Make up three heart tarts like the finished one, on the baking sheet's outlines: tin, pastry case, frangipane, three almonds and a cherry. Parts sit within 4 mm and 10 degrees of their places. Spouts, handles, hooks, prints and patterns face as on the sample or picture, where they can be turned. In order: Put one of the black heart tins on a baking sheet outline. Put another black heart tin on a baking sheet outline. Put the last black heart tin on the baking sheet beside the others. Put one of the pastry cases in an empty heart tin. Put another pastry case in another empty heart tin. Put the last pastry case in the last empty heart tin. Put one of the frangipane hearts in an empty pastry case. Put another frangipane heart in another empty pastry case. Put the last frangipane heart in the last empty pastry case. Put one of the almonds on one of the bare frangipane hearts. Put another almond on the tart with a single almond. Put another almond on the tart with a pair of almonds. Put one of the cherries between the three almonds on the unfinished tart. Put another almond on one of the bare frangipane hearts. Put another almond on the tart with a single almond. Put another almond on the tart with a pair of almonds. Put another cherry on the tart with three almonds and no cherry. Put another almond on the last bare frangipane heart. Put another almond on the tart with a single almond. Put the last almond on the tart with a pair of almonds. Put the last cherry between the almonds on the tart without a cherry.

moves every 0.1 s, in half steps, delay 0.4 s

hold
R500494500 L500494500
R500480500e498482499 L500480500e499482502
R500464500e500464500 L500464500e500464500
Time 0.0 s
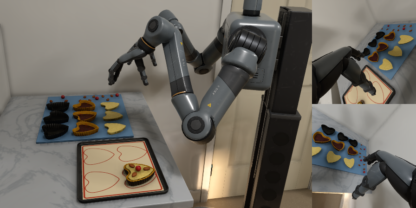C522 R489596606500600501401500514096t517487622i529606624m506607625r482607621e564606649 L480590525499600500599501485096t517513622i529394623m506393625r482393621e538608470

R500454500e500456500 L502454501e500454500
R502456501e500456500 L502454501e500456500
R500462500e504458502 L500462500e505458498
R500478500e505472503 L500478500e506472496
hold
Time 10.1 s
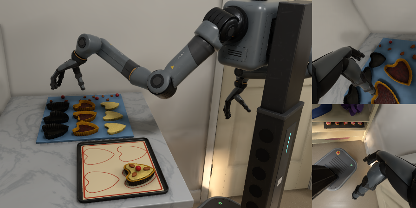C522 R606661627537585462424551540096t517487622i529606623m506607625r482607621e672586587 L407614579500600500597500477096t517513622i529394623m506393625r482393621e503593531

hold
hold
R504498495
hold
hold
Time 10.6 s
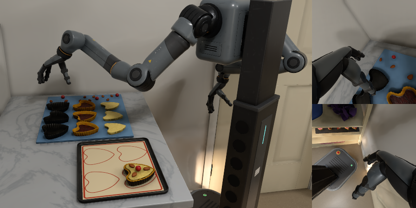C522 R591662641537584461424552540096t517487622i529606623m506607625r482607621e660586598 L392615593501600500597499477096t517513622i529394623m506393625r482393621e490593542

hold
hold
hold
hold
Lr500502500
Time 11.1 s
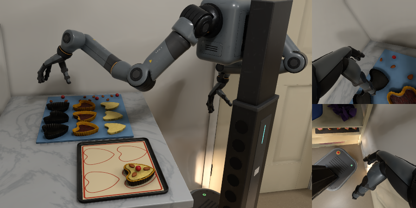C522 R591661640537585462424551540096t517487622i529606623m506607625r482607621e660586598 L393614592500600500597500477096t517513622i529394623m506393625r482393621e490593542

Lr502520501
Lr504551488
Lr505562459
Lr503543450
hold
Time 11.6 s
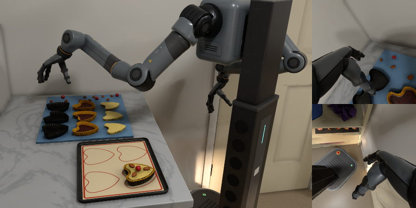C522 R591661640537585462424551540096t517487622i529606623m506607625r482607621e660586598 L393614592500600500597500477096t517513622i529394623m506393625r482394621e490593542

hold
Lr500500494
L500502500r500499496
L501510498r500499496
L500524496r500499498
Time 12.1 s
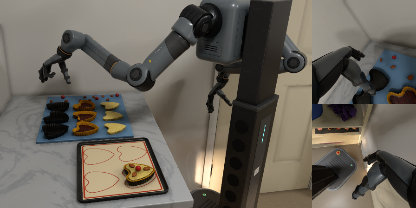C522 R591661640537585462424551540096t517487622i529606623m506607625r482607621e659586598 L393614592500600500597500477096t517513622i529394623m506393625r487461574e490593542

L500546491500498500500
L500564487
L500574487500498500500
L500572487
L501554489500498500500
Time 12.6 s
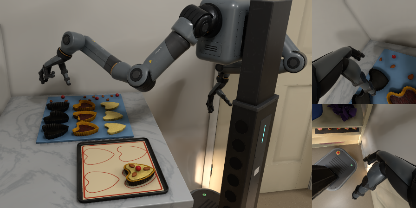C522 R591661640537585462424551540096t517487622i529606623m506607625r482607621e660586598 L393617592500600500597500477096t517513622i529394623m506393625r487460567e491594542

L501532494
L501514498
hold
hold
hold
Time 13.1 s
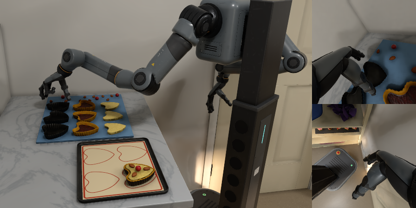C522 R591661640537585462424551540096t517487622i529606623m506607625r482607621e660586598 L392634589501600500598499479096t517513622i529394623m506393625r487460567e495597541

hold
L500508500501500503500
L501518498
L502530496
L501534498
L500530500
L499518502
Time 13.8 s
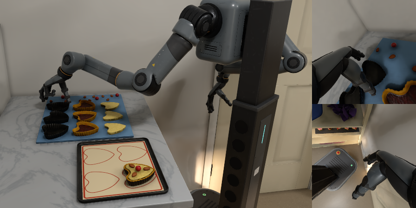C522 R591661640537585462424551540096t517487622i529606623m506607625r482607621e660586598 L392637588500600500598500479096t517513622i529394623m506393625r487460567e496598541

L500508500
hold
hold
Lt500495501m500505500
hold
